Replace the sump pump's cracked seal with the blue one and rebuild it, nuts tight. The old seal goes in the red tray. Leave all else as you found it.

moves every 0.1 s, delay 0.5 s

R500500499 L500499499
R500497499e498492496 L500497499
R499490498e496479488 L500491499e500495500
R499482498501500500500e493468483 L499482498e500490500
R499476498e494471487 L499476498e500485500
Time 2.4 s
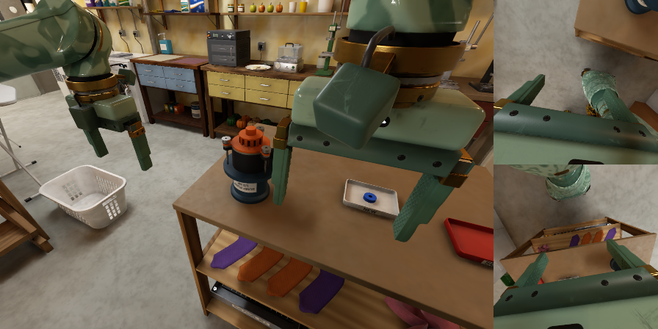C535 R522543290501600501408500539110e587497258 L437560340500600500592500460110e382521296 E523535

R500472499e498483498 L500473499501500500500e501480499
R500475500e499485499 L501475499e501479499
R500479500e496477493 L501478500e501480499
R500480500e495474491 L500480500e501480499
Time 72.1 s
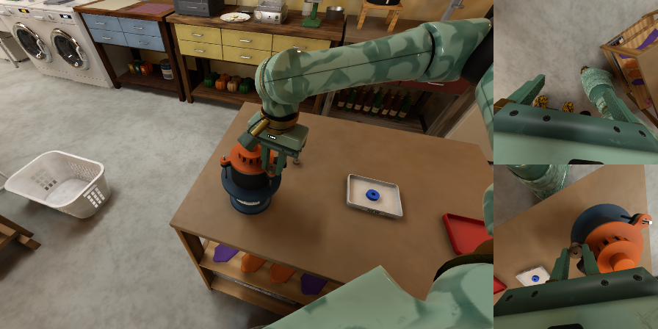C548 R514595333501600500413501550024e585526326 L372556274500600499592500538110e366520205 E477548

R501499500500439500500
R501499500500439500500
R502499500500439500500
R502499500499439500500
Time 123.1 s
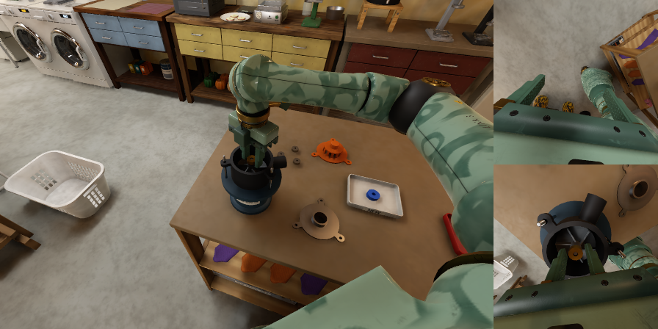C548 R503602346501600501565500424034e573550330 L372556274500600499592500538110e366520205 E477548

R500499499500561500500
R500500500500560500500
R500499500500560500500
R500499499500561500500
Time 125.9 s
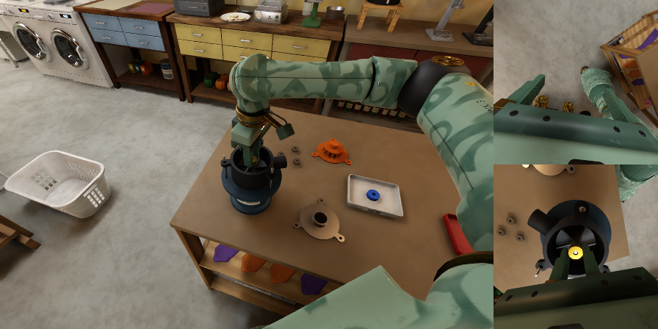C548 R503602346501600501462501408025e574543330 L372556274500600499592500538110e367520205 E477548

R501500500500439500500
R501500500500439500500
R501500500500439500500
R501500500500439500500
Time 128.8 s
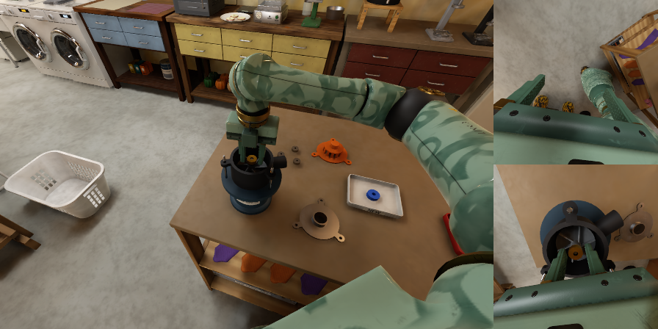C548 R503602345501600501595499470035e573554329 L372556274500600499592500538110e366520205 E477548

R500499499500561500500
R500499500500561500500
R500500500500561500500
R501500500500561500500
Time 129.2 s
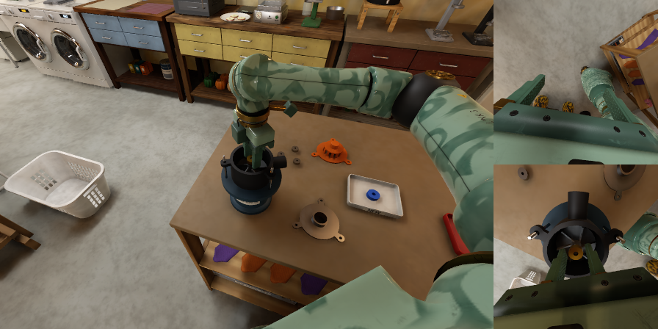C548 R503602346501600501535501406035e573548330 L372556274500600499592500538110e366520205 E477548

R501499499500560500500
R500499499500560500500
R499499499500561500500
R500499500500560500500e500491500
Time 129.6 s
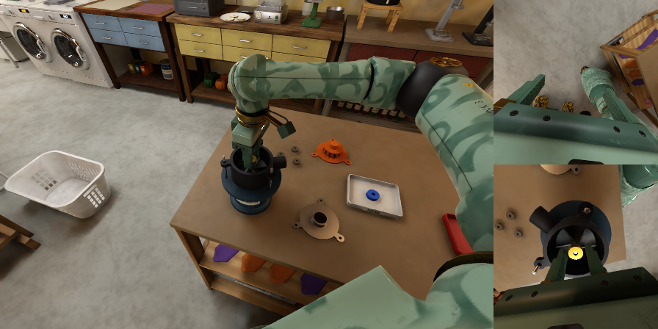C548 R503602346502600501449501414035e573543331 L372556274500600499592500538110e366520205 E477548

R500499500501555501500
R500500500501546500477
R500499499500527500500
R500499499500510500500
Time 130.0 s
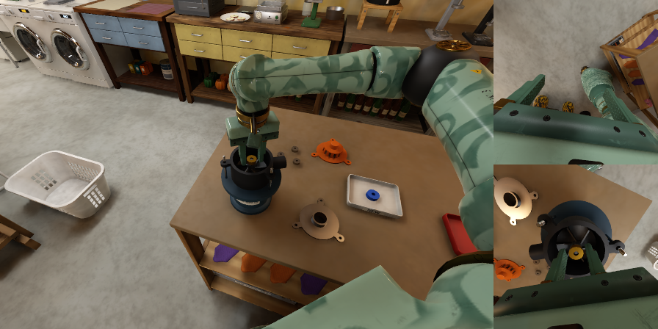C548 R503602346502600500403502475035e573537331 L372556274500600499592500538110e366520205 E477548

hold
R500499499500497500500
R500499499500481500500
R500499499500463500500
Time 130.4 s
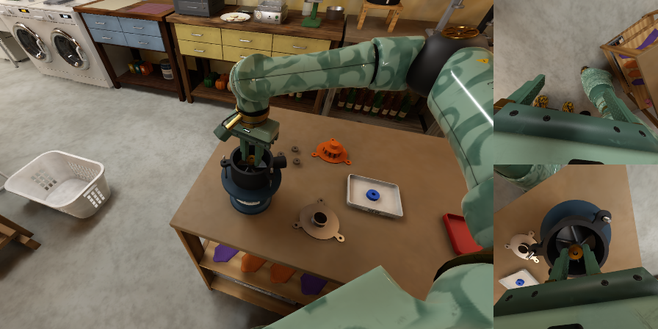C548 R503602346501600501417501556024e572533331 L372556274500600499592500538110e366520205 E477548

R500499500500449500500
R500499500500442500500
R500499500499440500500
R501499500499439500500
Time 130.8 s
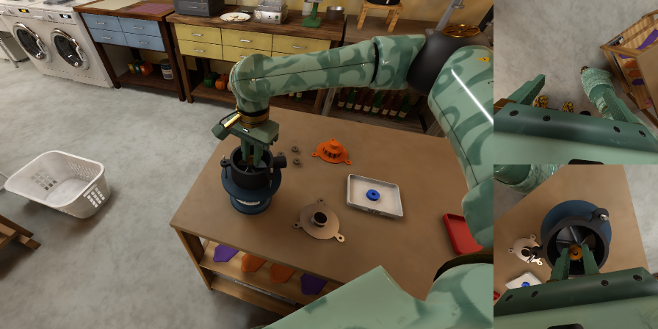C548 R503602346501600501417501556023e572532331 L372556274500600499592500538110e366520205 E477548

R501499500500439500500
R501499500500439500500
R501499500500439500500
R501499500500439500500
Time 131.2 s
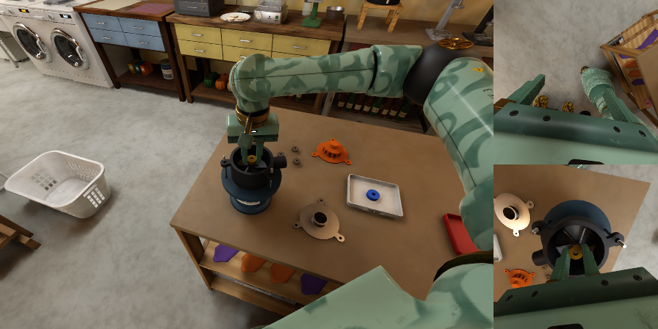C548 R503602346501600501401501483023e573537331 L372556274500600499592500538110e366520205 E477548

R501499500500439500500
R501499500500439500500
R501499500500439500500
R501499500500439500500e498516498
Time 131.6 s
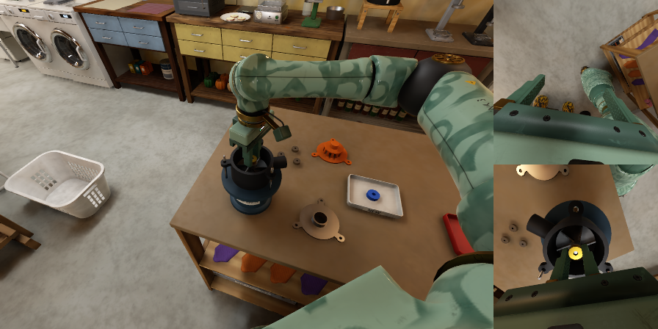C548 R503602346501600501452501412023e573542331 L372556274500600499592500538110e366520205 E477548

R501499500500439500500
R501499500500439500500
R501499500500439499500
R501499500500439499500
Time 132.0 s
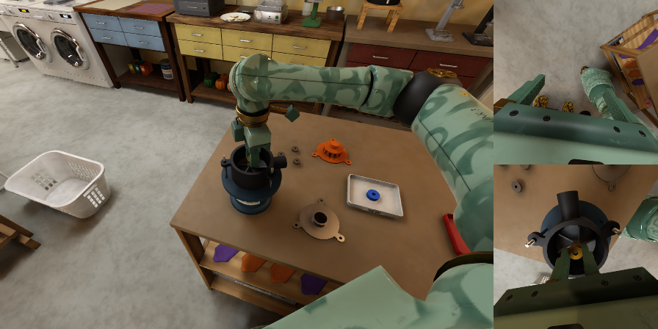C548 R503602346501600501538501408023e574547330 L372556274500600499592500538110e367520205 E477548

R501499500500439500500
R501499500500439500500
R501499500500439499500e495516496
R501499500500440499500
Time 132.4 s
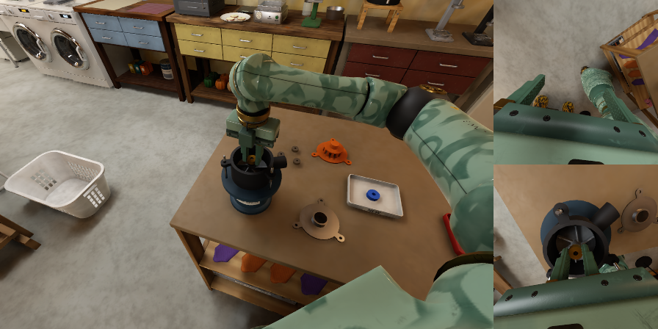C548 R503601346501600501596500473023e573553329 L372556274501600499592500538110e367520205 E477548

R501499500500445500500
R501499500500454500511
R501499500500472500500
hold
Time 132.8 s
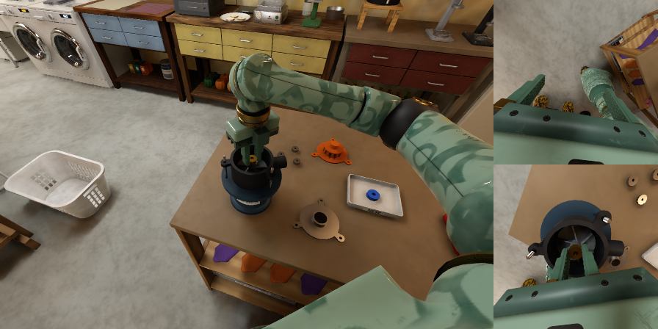C548 R503601346501600501581499558023e572559328 L372556274500600499592500538110e367520205 E477548

hold
hold
hold
hold
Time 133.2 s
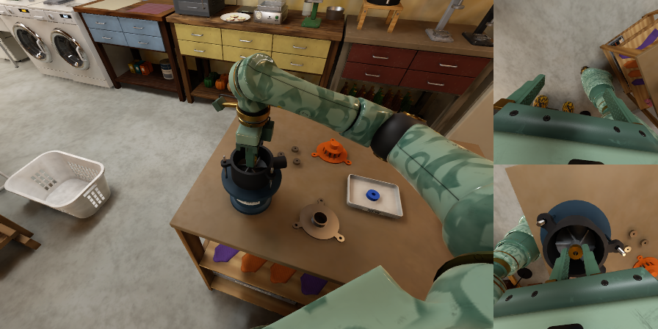C548 R503601346501600501521499598034e570565326 L372556274500600499592500538110e367520205 E477548

R500500499500519500500
R500500499500538500500
R500499500500551500500e503489504
R500499500500557500500
R500499500500561500500
R501499500500561500500
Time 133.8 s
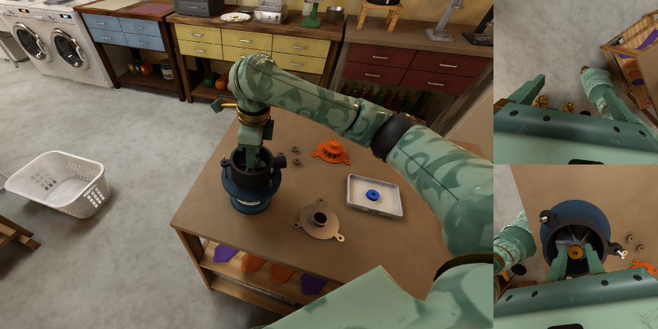C548 R503601346501600501518499598034e570565326 L372556274500600499592500538110e366520205 E477548

R501500499500561500500
R500500499500561500500e502488502
R500499500500561500500
R500499500500561500500
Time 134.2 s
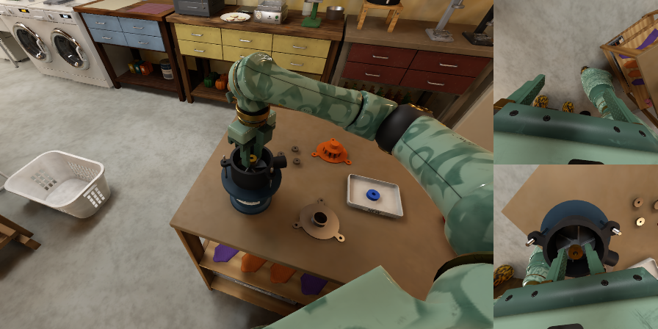C548 R503601345501600500576499565034e571560328 L372556274500600499592500538110e366520205 E477548

R500499500501561500500
R500499499500561500500
R500499499500561500500
R500499500500561500500e501491501
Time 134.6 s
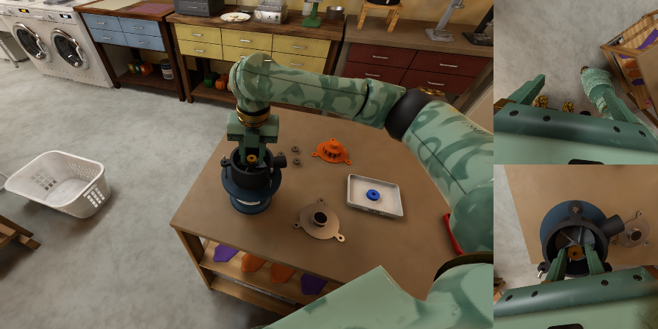C548 R503601346501600500598499480034e573554329 L372556274500600499592500538110e366520205 E477548

R500499500500561500500
R501500499500561500500
R500499500500561500500
R500500500500560500500
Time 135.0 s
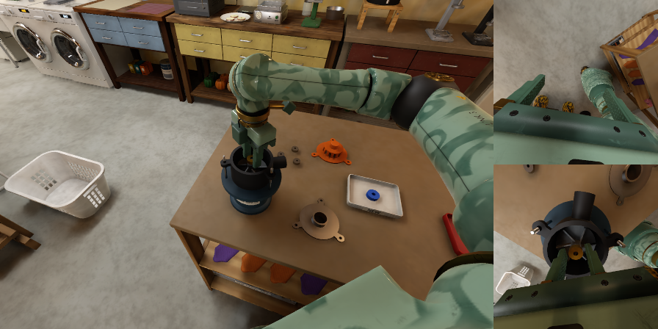C548 R503601346501600501546500411034e573548330 L372556274500600499592500538110e366520205 E477548

R500500499500561500500
R500499499500561500500
R500499499500561500500
R500499499500560501500
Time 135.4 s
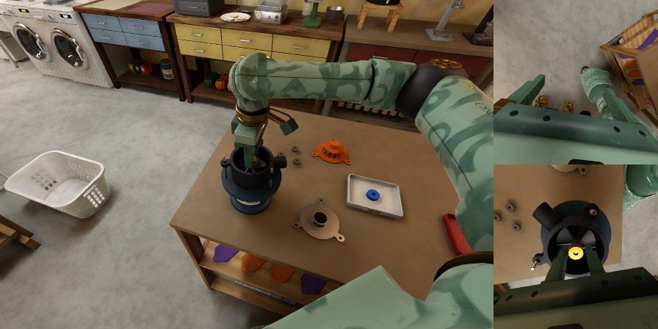C548 R503601346501600501459501409034e573543330 L372556274500600499592500538110e366520205 E477548

R500499500500554501500
R500499500500546500478
R500500500500528500500
hold
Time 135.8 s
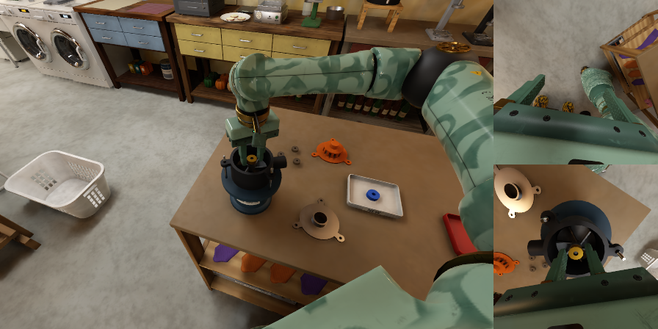C548 R503601346502600501403502475034e573537331 L372556274500600499592500538110e366520205 E477548

hold
R500500499500497500500
R500500499500483500500
R500500499500466500500
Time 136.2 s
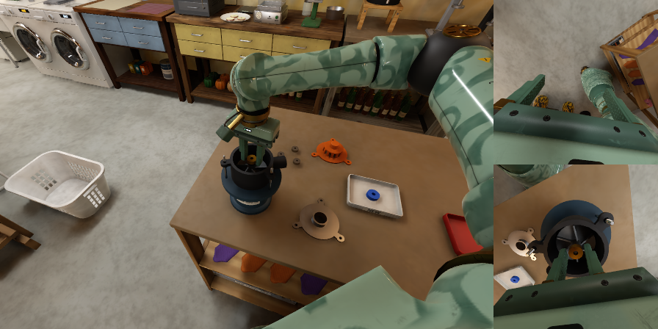C548 R503601346501600500415501552025e572532331 L372556274500600499592500538110e366520205 E477548

R500500499500453500500
R500500499500446500500
R500500499500443500500
R500500499500443500500
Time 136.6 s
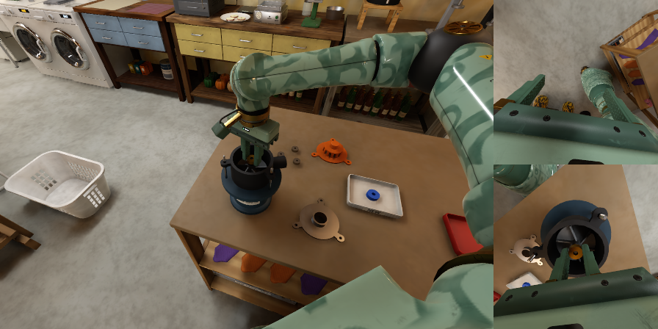C548 R503601346501600500419501558024e572531331 L372556274500600499592500538110e366520205 E477548

R501500499500443500500
R501500499500443500500
R501500499500443500500
R501500500500443500500e500516499
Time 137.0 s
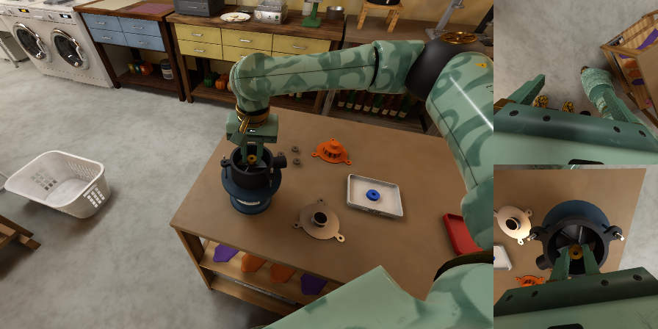C548 R503601346501600501400501500024e573535331 L372556274500600499592500538110e366520205 E477548

R501500500500443500500
R501500500500443500500
R501500500500443500500
R501500500500443500500
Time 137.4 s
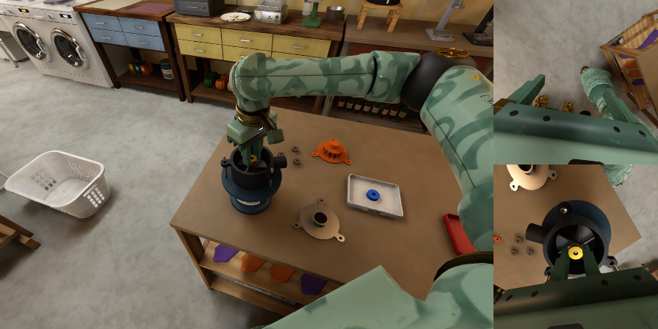C548 R503601346501600501434501425024e573540331 L372556274500600499592500538110e367520205 E477548

R501500500500443499500
R501500500500443499500
R501500500500443500500
R501500500500443500500
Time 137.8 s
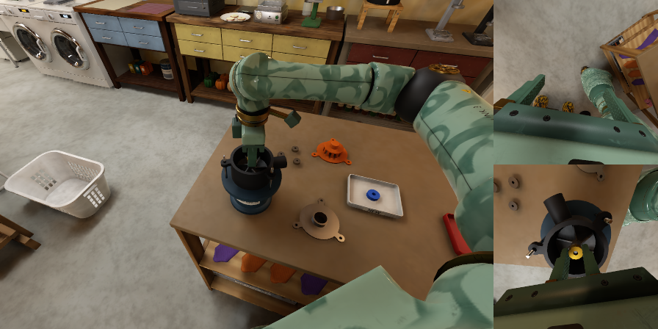C548 R503601346501600501512501401024e574546330 L372556274501600499592500538110e367520205 E477548

R501500500500443500500e497515497
R501500500500443500500
R501500500500443500500
R501500500500443500500
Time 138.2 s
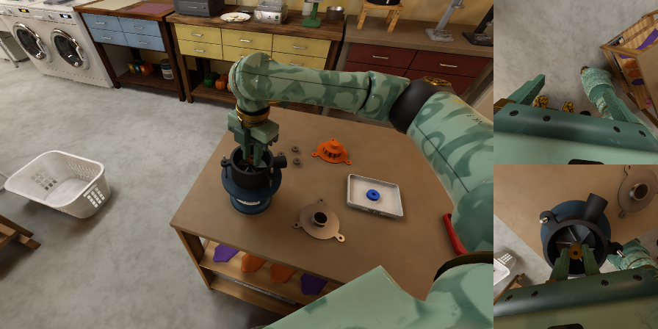C548 R503601346501600501582500442024e573551330 L372556274500600500592500538110e367520205 E477548

R501500500500443499500e495515497
R500500500500444499500
R500500500500444500500
R501499500500447500500
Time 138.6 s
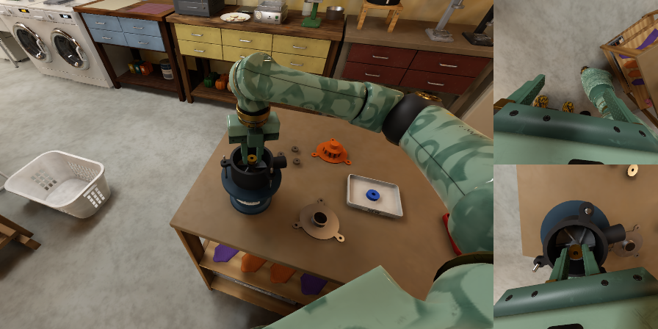C548 R503601346501600501597499523024e572557328 L372556274500600499592500538110e366520205 E477548

R501499500500463500500
R501498500500481500500
R501497500500493500500
hold
